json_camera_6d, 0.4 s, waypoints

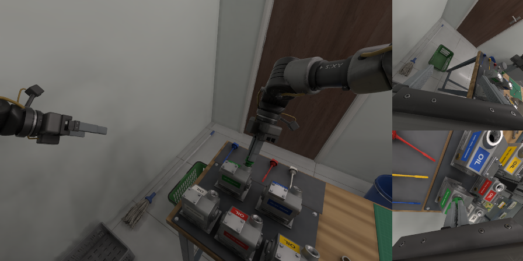R 177 85 560, -29 93 23, 17 29 -94, 4. L -310 5 510, 53 17 83, 85 -8 -52, 110. Base. Camera 1430, 0 -77 -64
{"right": {"position": [0.177, 0.085, 0.560], "rotation": [0.944, 0.231, 0.236, 0.166, 0.288, -0.943], "gripper": 0.004}, "left": {"position": [-0.310, 0.005, 0.510], "rotation": [0.021, -0.983, 0.182, 0.848, -0.079, -0.524], "gripper": 0.110}, "base": [0.000, 0.000, 0.000]}

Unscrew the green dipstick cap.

{"right": {"position": [0.177, 0.083, 0.559], "rotation": [0.528, -0.054, 0.848, 0.800, 0.368, -0.474], "gripper": 0.000}, "left": {"position": [-0.310, 0.005, 0.510], "rotation": [0.021, -0.983, 0.182, 0.848, -0.078, -0.524], "gripper": 0.110}, "base": [0.000, 0.000, 0.000]}
